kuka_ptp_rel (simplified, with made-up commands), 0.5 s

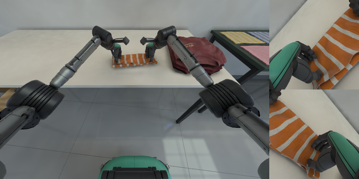R joints 79 14 -41 60 36 -68 11, 755 -101 797, 3 0 -100, 96 27 3, 34, tips 15 23 124, 21 72 125, 4 72 125, -13 73 121, -28 75 109. L joints 79 17 -46 65 35 -70 23, 746 110 797, 3 0 -100, -99 16 -3, 37, tips 14 -21 124, 21 -72 125, 4 -73 126, -12 -73 121, -27 -75 109. Torso joints 127. Base. Head 0 35. Camera 209 0 1151, 62 0 -79, 0 -100 0

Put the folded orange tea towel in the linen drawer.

R: PTP_REL {A1 -7.08, A2 5.79, A3 0.38, A4 17.21, A5 -2.01, A6 -6.11, A7 7.14}
R: GRIP(38.5)
R: SET_thumb({thumb_x 0.0, thumb_y -0.9, thumb_z 0.9})
L: PTP_REL {A1 -5.73, A2 5.69, A3 0.67, A4 14.82, A5 -0.85, A6 -4.60, A7 4.49}
L: GRIP(36.8)
L: SET_thumb({thumb_x 1.3, thumb_y 0.7, thumb_z 1.0})
